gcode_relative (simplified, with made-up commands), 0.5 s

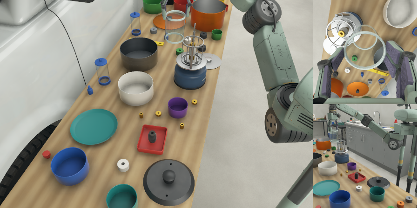R 799 -92 344, 1 1 -100, 60 80 1, 79. Base. Camera 108 636 847, 52 -47 -71, -68 -74 -1

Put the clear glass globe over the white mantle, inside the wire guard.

G91 G1 X-50.6 Y-52.7 Z-1.1 A-0.3 B0.0 C4.9 S75.2
